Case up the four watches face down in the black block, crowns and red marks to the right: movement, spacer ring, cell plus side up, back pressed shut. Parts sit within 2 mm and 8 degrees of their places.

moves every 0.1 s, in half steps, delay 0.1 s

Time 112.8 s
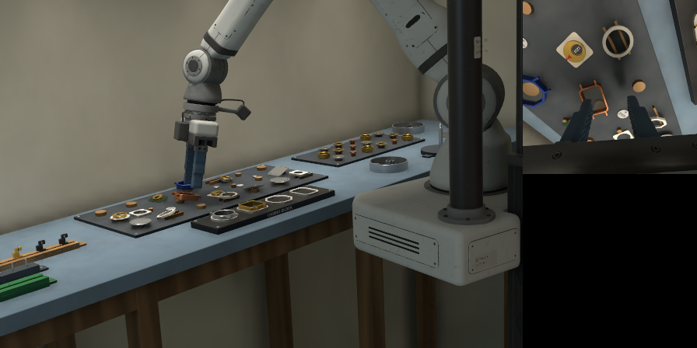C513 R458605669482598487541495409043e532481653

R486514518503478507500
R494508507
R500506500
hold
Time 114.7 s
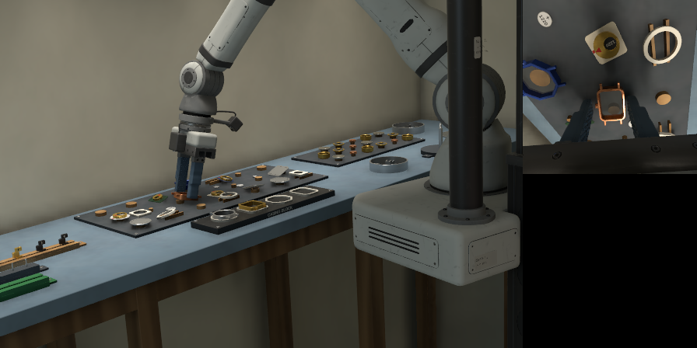C513 R455610672480597486554499416043e527486657

hold
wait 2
R505484502
R510470505500502500500
R527462503499512496500
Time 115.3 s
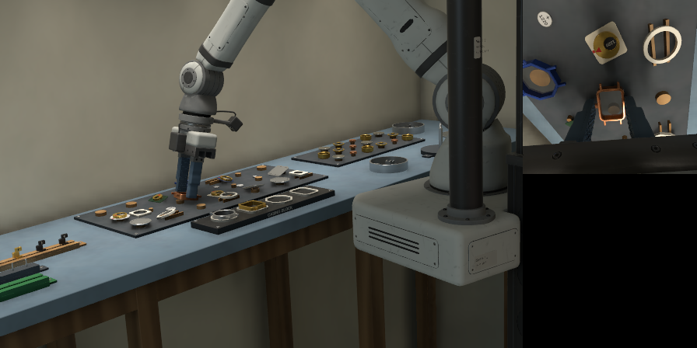C513 R455610672480597486554499416036e528485657

R546464502497526493500
R581474499495550487500
R613486494495574481500
R629494492496586478500
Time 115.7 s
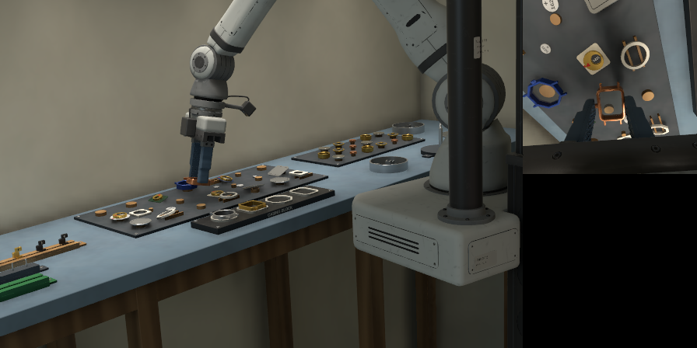C513 R465603673483598488537495407036e536479654

R629500492497588480500
R631504491499588481500
R629508490501588480500
R618512490502580482500
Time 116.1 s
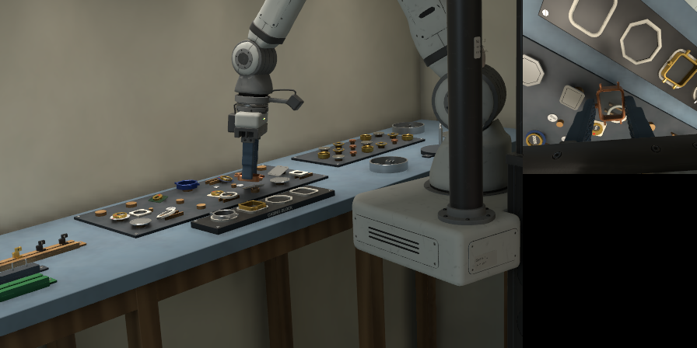C513 R491602671491599494476492403036e549471650

R600518494503570486500
R573518496503550490500
R545516496502532495500
R521512499501516497500
